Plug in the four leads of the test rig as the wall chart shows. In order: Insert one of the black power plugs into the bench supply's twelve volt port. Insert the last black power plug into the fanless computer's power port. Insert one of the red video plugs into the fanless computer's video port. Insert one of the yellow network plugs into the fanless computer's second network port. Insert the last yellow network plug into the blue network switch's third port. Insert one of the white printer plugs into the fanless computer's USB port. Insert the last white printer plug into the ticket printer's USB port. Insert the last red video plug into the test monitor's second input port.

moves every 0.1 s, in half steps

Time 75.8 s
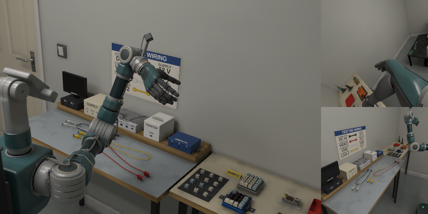C523 R519602536590543492489506401096t515488623i521606624m504606625r487607622l472604602e450656550

R496498498
Rm500498500
Ri498500500m500481499r500489501l500498501
Ri496500500m500456485r500458494l502476507
Ri495500500m502444462r502436467l506446496
Rm502457456r503447447l507438468
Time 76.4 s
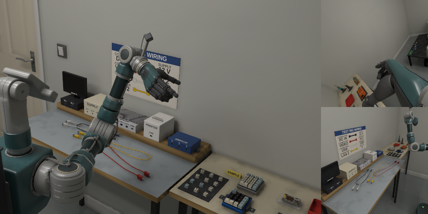C523 R519602535590543492488506401077t515488623i517605624m505554601r488552605l476565606e450656550

Ri498500500m502481467r502475452l504461454
Rm501495486l501487464
Rm500498493l501500483
Rm500500495r500500498l501500495
Rl501500496 B501501501
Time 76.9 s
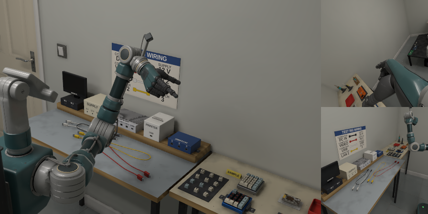C523 R519602535590543492489506401072t515488623i516605624m506543575r490540567l479539561e450656550

B505503505
B510506511
B516509518
B521512523
B525514528
